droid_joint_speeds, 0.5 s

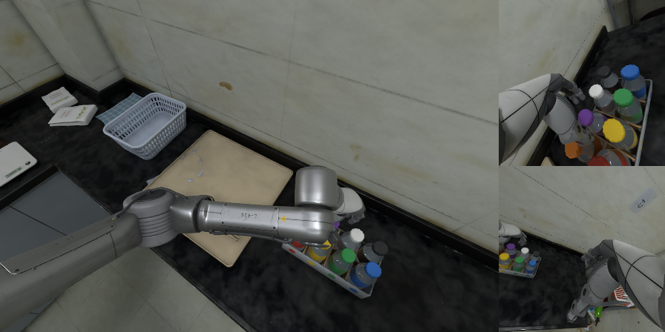R joints 81 56 -44 100 -113 96 -126, 631 -152 1206, 0 0 -100, 100 0 0, 104, tips 9 -10 133, 25 112 135, 7 113 135, -11 113 131. L joints 48 29 -41 85 35 -71 29, 768 140 897, -1 3 -100, -95 32 2, 70, tips 11 -6 134, 26 -93 136, 7 -93 135, -11 -43 70. Torso joints 745. Base. Camera 451 71 1470, 33 50 -80, 81 -58 -3

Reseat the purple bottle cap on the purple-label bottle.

[0.00, 0.00, 0.00, 0.00, 0.00, 0.00, 0.00, 0.00, 0.000, 0.000, 0.000, 0.000, 0.000, 0.000, 0.000, 0.000, 0.000, 0.000, 0.000, 0.000, 0.14, 0.12, 0.10, 0.31, 0.16, -0.35, 0.10, 0.00, -0.004, 0.024, -0.002, 0.000, -0.032, -0.002, 0.000, -0.032, 0.000, 0.000, 0.000, 0.000, 0.001, 0.000, 0.000, 0.000]
